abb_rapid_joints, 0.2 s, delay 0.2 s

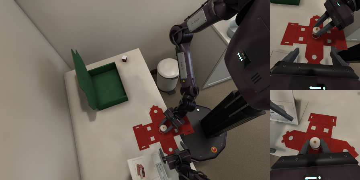R joints 30 24 -107 87 29 -46 -120, 369 25 48, 61 28 -74, 41 -91 0, 36. L joints 63 49 -130 90 -1 15 -137, 362 143 68, 7 -66 -74, -99 -10 0, 110. Torso joints 936. Base. Camera 494 212 994, -1 -44 -90, -98 19 -9
T_ROB_R: MoveAbsJ [30.2,24.3,-106.7,86.8,28.8,-45.8,-119.6], vmax, fine, tool0;
T_ROB_R: g_MoveTo 36.5;
T_ROB_L: MoveAbsJ [63.3,49.3,-129.7,89.6,-1.2,14.5,-137.3], vmax, fine, tool0;
T_ROB_L: g_MoveTo 110.0;
Set_torso [935.7];
Set_base [0.0,0.0,0.0];

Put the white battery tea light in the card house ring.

T_ROB_R: MoveAbsJ [30.2,24.6,-106.6,86.9,28.7,-45.6,-119.4], vmax, fine, tool0;
T_ROB_R: g_MoveTo 31.7;
Set_base [0.1,0.0,0.0];
